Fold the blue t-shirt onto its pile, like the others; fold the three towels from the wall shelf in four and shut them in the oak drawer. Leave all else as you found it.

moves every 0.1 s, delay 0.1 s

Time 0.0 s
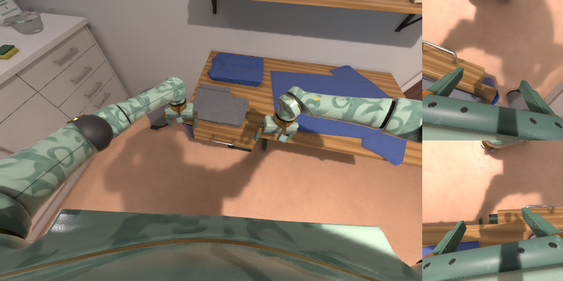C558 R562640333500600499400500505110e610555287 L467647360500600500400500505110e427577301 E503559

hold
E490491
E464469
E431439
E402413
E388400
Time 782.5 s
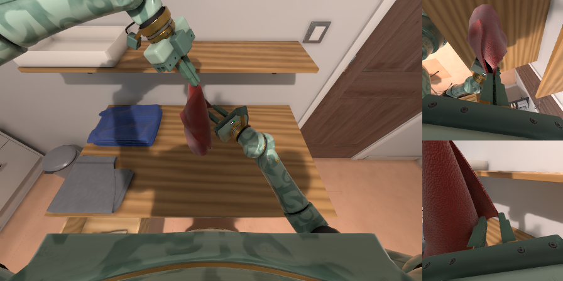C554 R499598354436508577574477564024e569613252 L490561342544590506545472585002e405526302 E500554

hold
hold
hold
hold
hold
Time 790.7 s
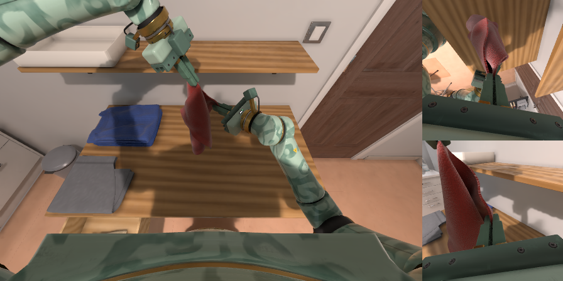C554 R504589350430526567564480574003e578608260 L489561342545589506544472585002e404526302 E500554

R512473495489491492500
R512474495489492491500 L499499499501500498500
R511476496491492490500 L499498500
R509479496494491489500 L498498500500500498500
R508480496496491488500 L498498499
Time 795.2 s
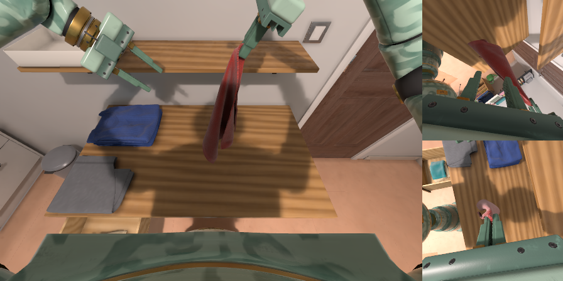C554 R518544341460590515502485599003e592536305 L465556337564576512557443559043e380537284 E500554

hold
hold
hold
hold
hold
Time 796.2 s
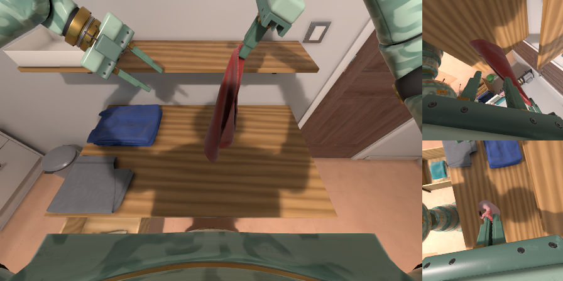C554 R518544341460590515502485599003e592536305 L465556337564576512557443559043e380537284 E500554

hold
hold
hold
hold
hold
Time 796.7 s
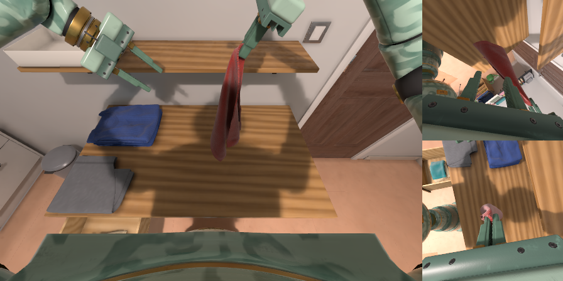C554 R518544341460590514502485599003e592536305 L465556337564576512557443559043e380537284 E500554

hold
hold
hold
hold
hold
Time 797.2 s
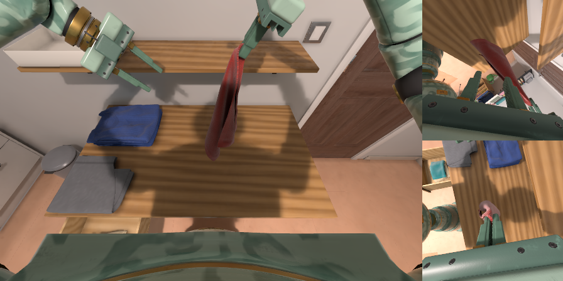C554 R518544341460590514502485599003e592536305 L465556337564576512557443559043e380537284 E500554

hold
hold
hold
hold
hold
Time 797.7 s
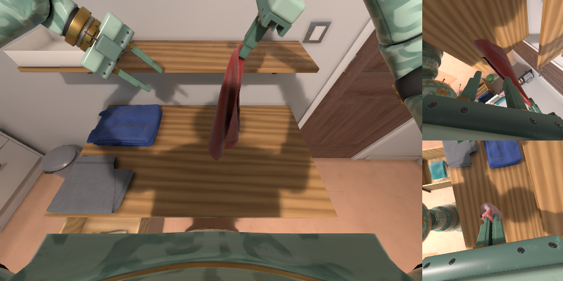C554 R518544341460590514502485599003e592536305 L465556337564576512557443559043e380537284 E500554

hold
hold
hold
hold
hold
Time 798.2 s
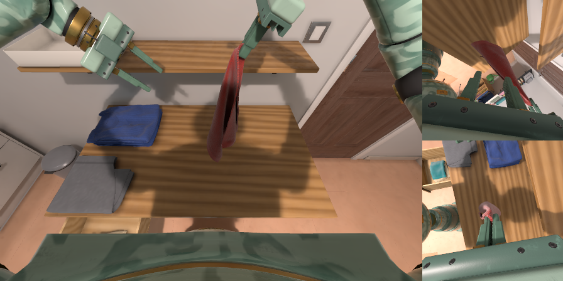C554 R518544341460590514502485599003e592536305 L465556337564576512557443559043e380537284 E500554

hold
hold
hold
hold
hold
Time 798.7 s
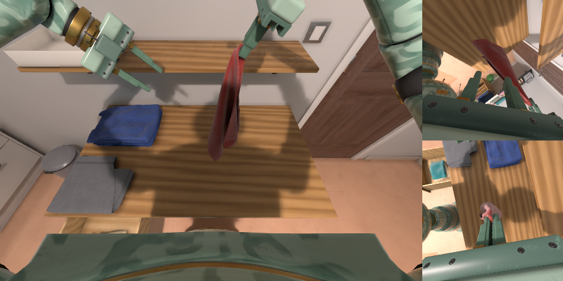C554 R518544341460590514502485599003e592536305 L465556337564576512557443559043e380537284 E500554

hold
hold
hold
hold
hold
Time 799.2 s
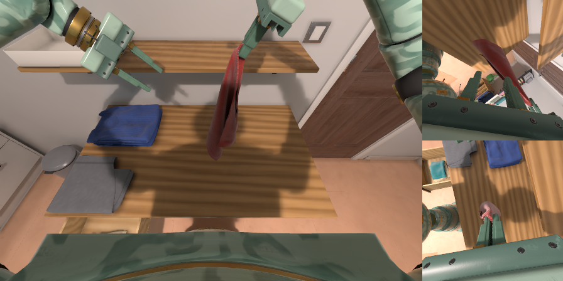C554 R518544341460590514502485599003e592536305 L465556337564576512557443559043e380537284 E500554

hold
hold
hold
hold
hold
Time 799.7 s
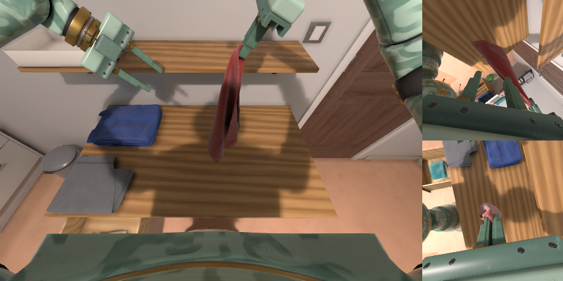C554 R518544341460590515502485599003e592536305 L465556337564576512557443559043e380537284 E500554

hold
hold
hold
hold
hold
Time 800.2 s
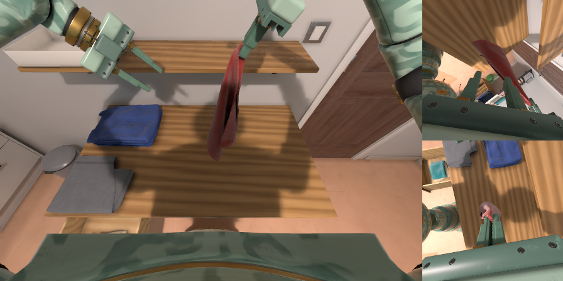C554 R518544341460590514502485599003e592536305 L465556337564576512557443559043e380537284 E500554

hold
hold
hold
hold
hold
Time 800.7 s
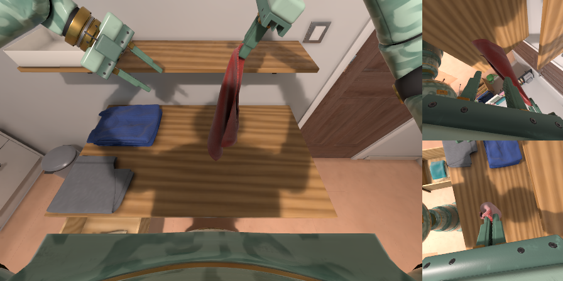C554 R518544341460590515502485599003e592536305 L465556337564576512557443559043e380537284 E500554

hold
hold
hold
hold
hold
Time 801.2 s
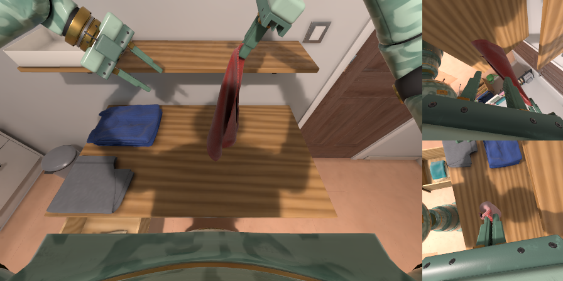C554 R518544341460590514502485599003e592536305 L465556337564576512557443559043e380537284 E500554

hold
hold
hold
hold
hold
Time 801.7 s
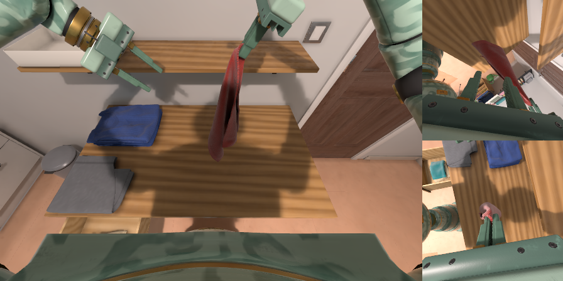C554 R518544341460590515502485599003e592536305 L465556337564576512557443559043e380537284 E500554

hold
hold
hold
hold
hold
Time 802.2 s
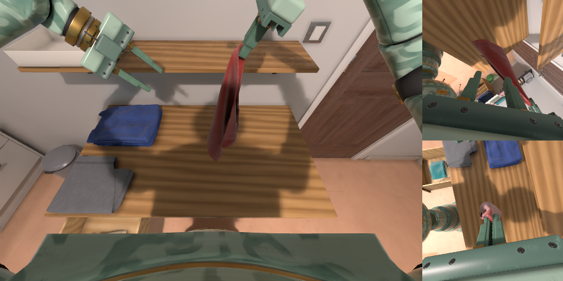C554 R518544341460590514502485599003e592536305 L465556337564576512557443559043e380537284 E500554

hold
hold
hold
L503509496497495496500e495504494
L507519493494490493500e491509489
L508522491494488491500
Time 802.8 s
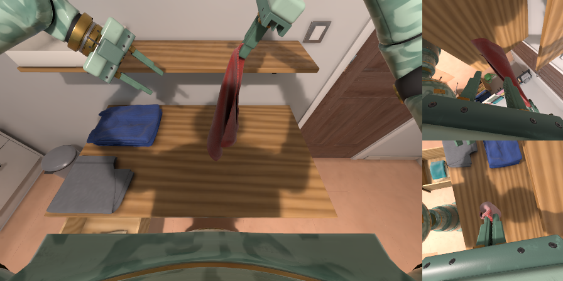C554 R518544341460590514502485599003e591536305 L466559336566574513552443564043e379538283 E500554

L508522491494488491497
L508522491493488491500
L508522492493488491500
L508522492493488492500
L507522492493488492500
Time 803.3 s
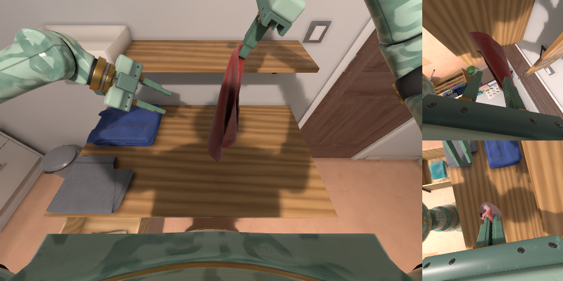C554 R518544341460590514502485599003e591536305 L470571332574565520526446580040e375545276 E500554

L507523492494488491500
L507523492494488491500
L507522492493488491500
L508522492493488491500
L511520492493489491500
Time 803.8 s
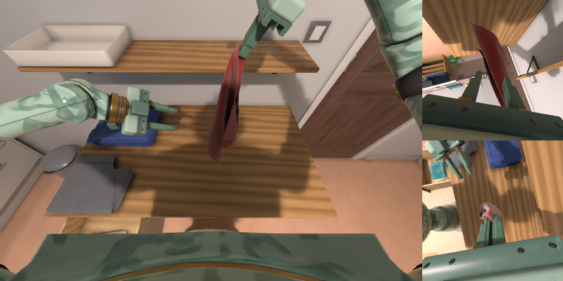C554 R518544341460590514502485599003e592536305 L474584328578555530498455589040e372551270 E500554

L513518493492489490497
L514517493491490489500
L514517493491490488500
L514517493491490488500
L514517493491490489500
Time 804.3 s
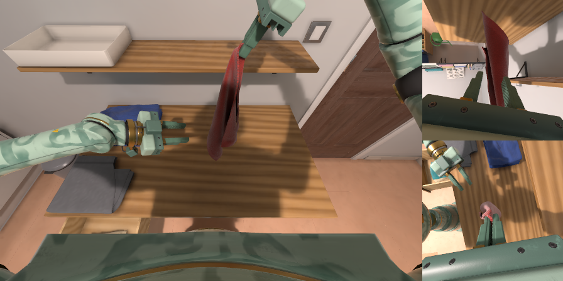C554 R518544341460590514502485599003e591536305 L482594324582544538472473592037e374561268 E500554

L514517493491489489500
L514518494491489488500
L513518494491489488500
L513517494491489489500
L513517494491489489500
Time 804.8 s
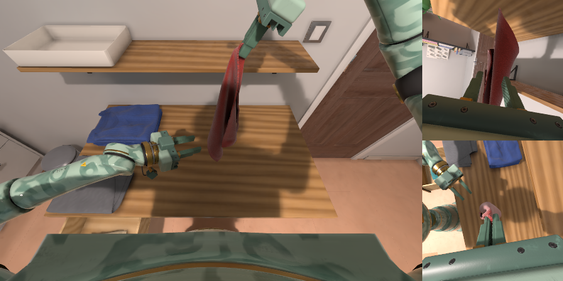C554 R518544341460590514502485599003e592536305 L489604321582533547451497587037e381580260 E500554

L514517495491490489500
L517517498490491488500
L520517501489491488500
L521516503489492489500
L520515503489493489500
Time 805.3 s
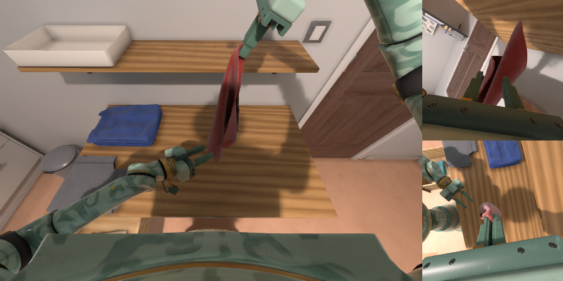C554 R518544341460590514502485599003e592536305 L498614320579526556439526575037e395600247 E500554

L513509502493496493500
L504503500498498498500
hold
hold
hold
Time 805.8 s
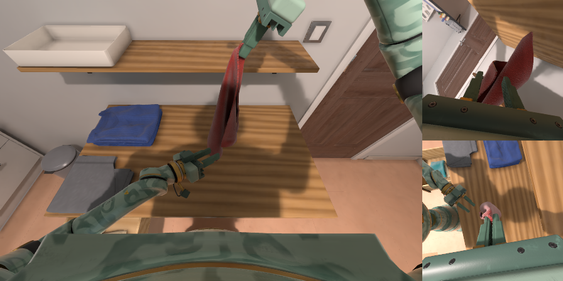C554 R518544341460590515502485599003e591536305 L503617320578524558437537569037e404606243 E500554

hold
hold
L500499500
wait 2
L505499502e505495503
L510498505e510497506
L512499507e512502507
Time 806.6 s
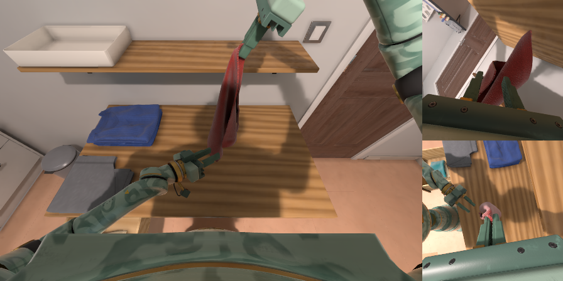C554 R518544341460590514502485599003e592536305 L504618321578524558437536569037e404606244 E500554

L512500507
L511500507
L511502507
L511502508
L510502508
